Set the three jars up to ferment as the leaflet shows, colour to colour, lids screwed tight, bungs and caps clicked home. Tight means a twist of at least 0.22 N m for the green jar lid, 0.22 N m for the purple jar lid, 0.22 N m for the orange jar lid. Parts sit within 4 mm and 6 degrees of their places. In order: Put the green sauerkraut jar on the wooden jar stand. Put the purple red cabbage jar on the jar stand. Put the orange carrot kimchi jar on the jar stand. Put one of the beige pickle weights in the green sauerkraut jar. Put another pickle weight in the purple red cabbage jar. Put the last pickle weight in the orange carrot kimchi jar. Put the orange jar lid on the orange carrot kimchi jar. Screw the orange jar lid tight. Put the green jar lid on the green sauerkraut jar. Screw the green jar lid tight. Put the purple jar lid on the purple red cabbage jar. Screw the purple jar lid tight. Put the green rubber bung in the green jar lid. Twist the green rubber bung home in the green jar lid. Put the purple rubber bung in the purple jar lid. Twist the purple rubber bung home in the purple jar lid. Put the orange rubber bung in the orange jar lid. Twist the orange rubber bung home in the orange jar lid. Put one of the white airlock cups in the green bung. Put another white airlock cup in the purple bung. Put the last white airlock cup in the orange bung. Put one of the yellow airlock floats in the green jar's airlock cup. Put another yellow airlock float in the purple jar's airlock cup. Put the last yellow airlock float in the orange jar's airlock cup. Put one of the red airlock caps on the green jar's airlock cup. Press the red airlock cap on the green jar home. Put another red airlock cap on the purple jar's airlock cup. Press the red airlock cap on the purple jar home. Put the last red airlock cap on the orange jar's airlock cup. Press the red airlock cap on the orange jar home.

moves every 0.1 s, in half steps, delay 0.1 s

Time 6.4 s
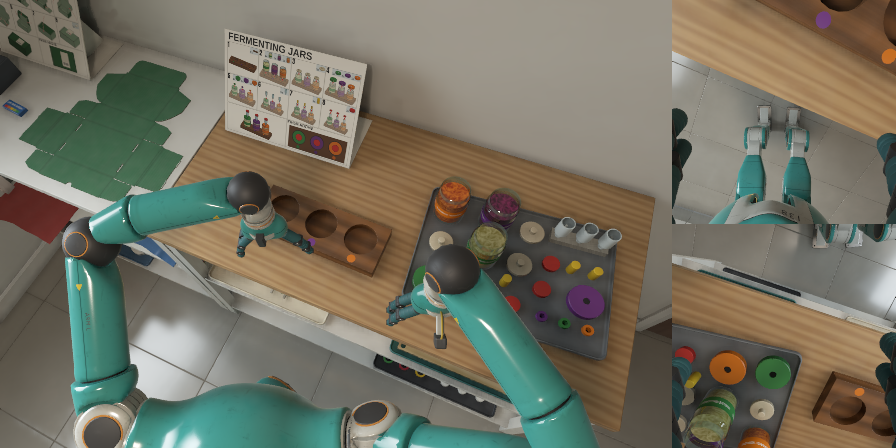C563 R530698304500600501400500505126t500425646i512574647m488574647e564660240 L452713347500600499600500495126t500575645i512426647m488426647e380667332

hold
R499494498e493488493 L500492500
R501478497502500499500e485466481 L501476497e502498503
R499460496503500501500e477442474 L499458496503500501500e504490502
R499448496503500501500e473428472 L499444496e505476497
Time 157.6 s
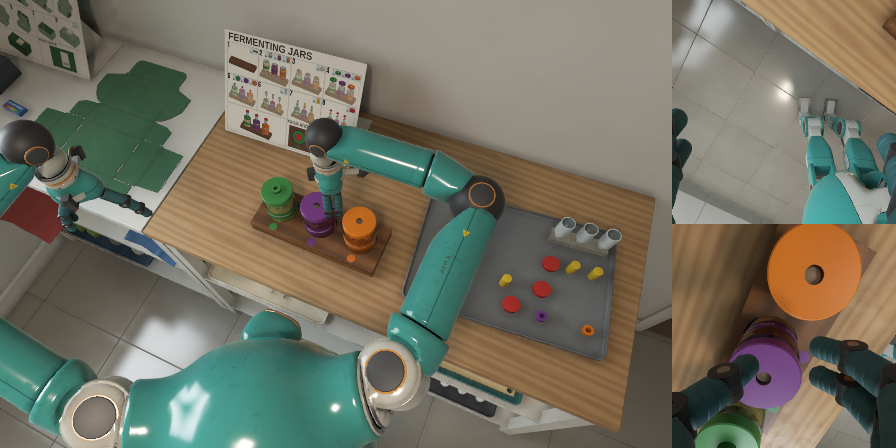C563 R489719377500600500508500400035t500474646i512526647m488525646e557666340 L374682353500600499599500511126t500575645i512426647m488426647e329650300

R600516453497488499500
R600516453499488498500
R597516452500488500500
R597516452498488501500
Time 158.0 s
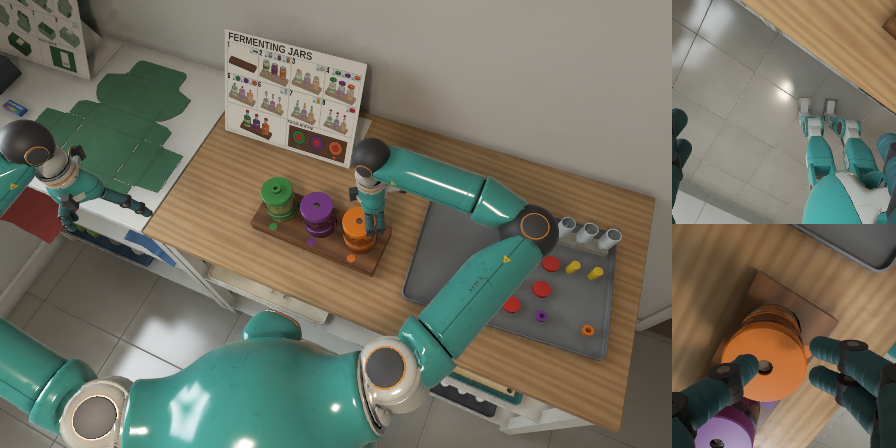C563 R511722366500600501517501401035t500474646i512526647m488525646e575666322 L374682353500600499599500511126t500575645i512426647m488426647e329650300

R599516451497490499500
R598516454500490500500
R598516454500488500500
R599516451498488501500
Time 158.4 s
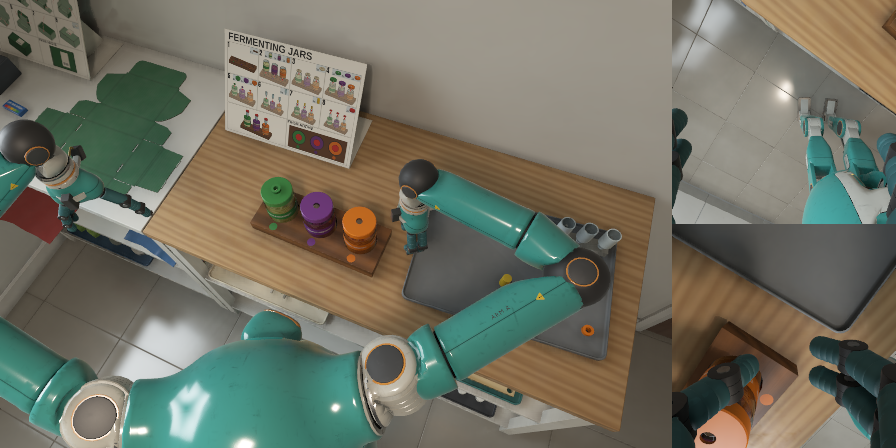C563 R532726356500600501525501403035t500474646i512526647m488525646e585662300 L374682353500600499599500511126t500575645i512426647m488426647e329650300

R597516452498488501500
R599514451500488500500
R597514452500488500500e500478407
R598516454500490500500
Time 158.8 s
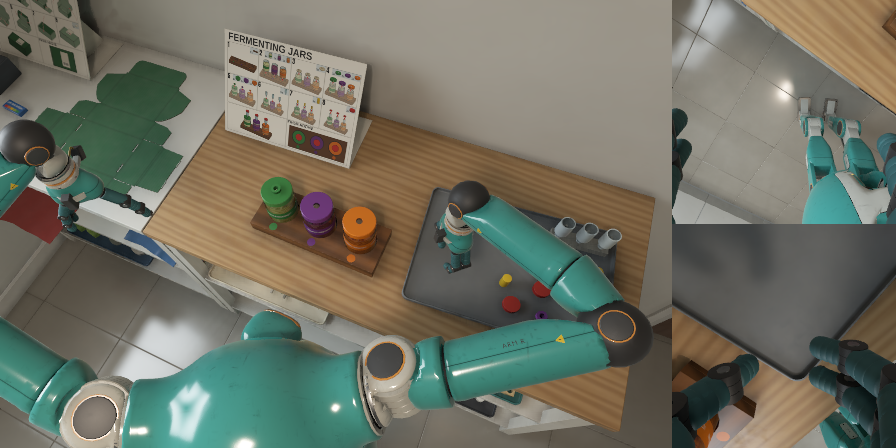C563 R553729345500600500534500406035t500474646i512526647m488525646e586656278 L374682353500600499599500511126t500575645i512426647m488426647e329650300

R598516454500490500500
R600518450499488498500
R600516453500488500500
R598516454500488500500
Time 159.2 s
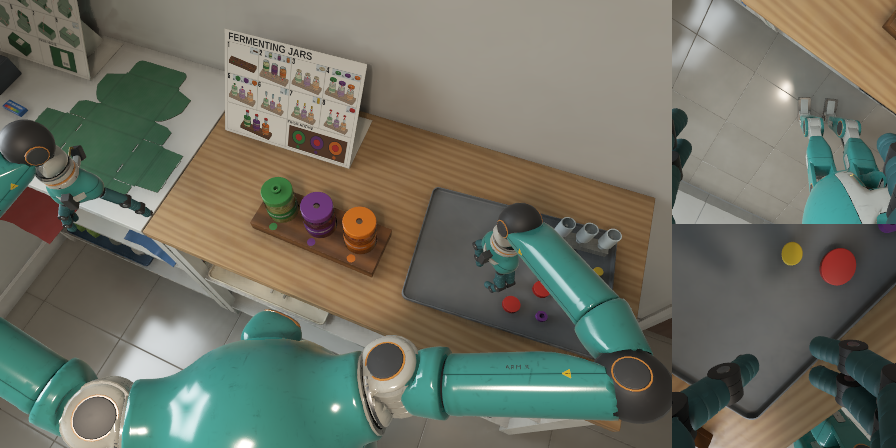C563 R575733335500600500541500409035t500474646i512526647m488525646e584652263 L374682353500600499599500511126t500575645i512426647m488426647e329650300

R598516454500488500500e491498458
R598520454499488498500e494502468
R596526455501488497500e496504478
R577542462500488500500
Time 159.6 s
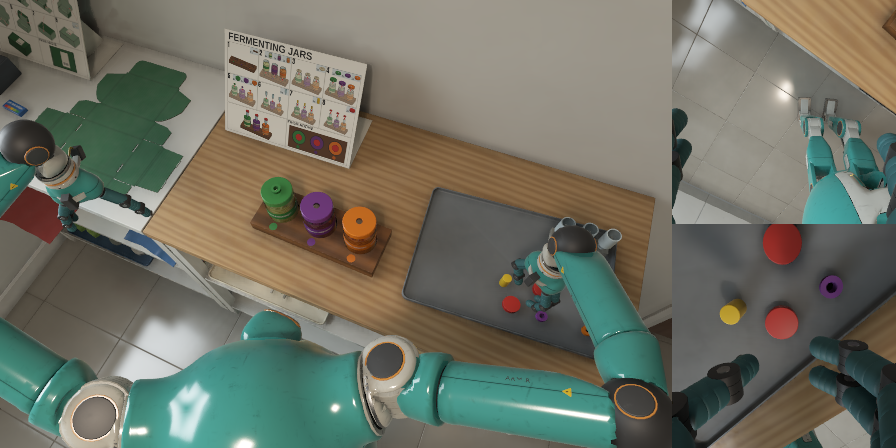C563 R596737325500600500549500413035t500474646i512526647m488525646e582652256 L374682352500600499599500511126t500575645i512426647m488426647e329650300

R554558474500490500500
R529560486499492498500
R513546494
R504526498502498499500
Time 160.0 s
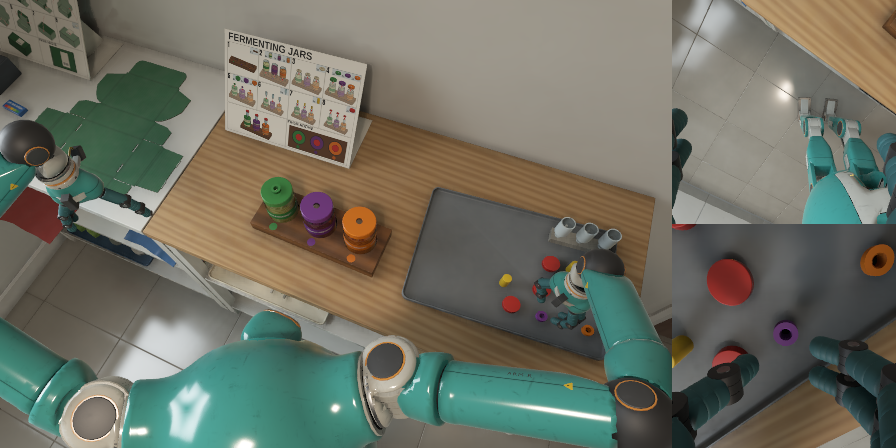C563 R606748320500600499555500416035t500474646i512526647m488525646e584653259 L374682353500600499599500511126t500575645i512426647m488426647e329650300

hold
hold
hold
R498514501t500502500i500498500m500499500
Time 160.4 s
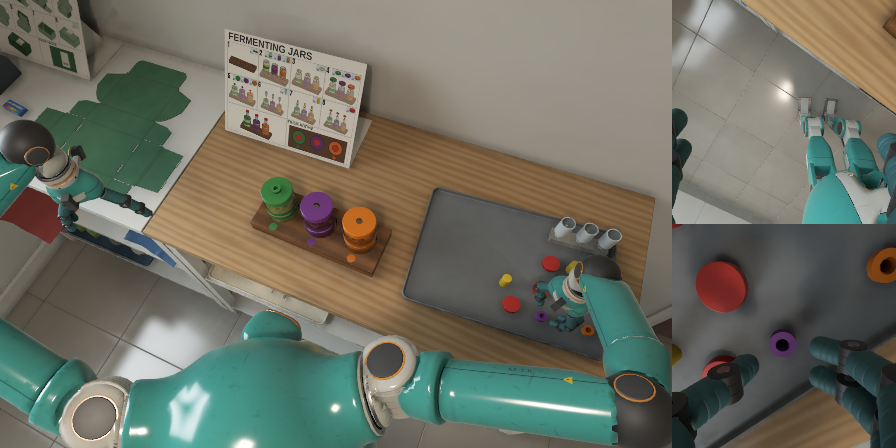C563 R606750320500600500555500417035t500474646i512526647m488525646e584653260 L374682352500600499599500511126t500575645i512426647m488426647e329650300

R496528502t500504499m500498500
R498536501t500509497i500493498m500494498
R500536500t500501500i500499500m500499500
R500532500t500498501
